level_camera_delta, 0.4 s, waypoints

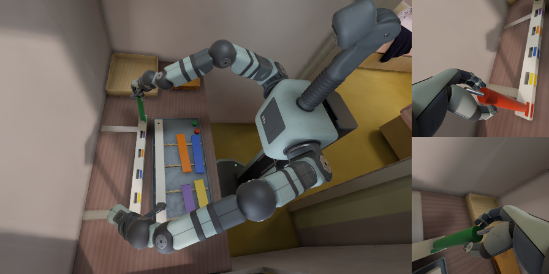R -181 723 631, 1 100 1, -66 0 75, 37, tips 13 14 104, 20 64 105, 6 63 105, -9 35 50. L -134 723 101, 0 100 1, 87 1 -49, 37, tips 13 -14 104, 20 -64 105, 6 -63 105, -8 -34 50. Base. Camera 1727, 16 84 51, 98 -19 0

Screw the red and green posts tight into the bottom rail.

R501500499499394500501t500500500i500501500m500501500r500499505 L501500500499396499501t500501500i500499500m500499500r500500504 B500500500
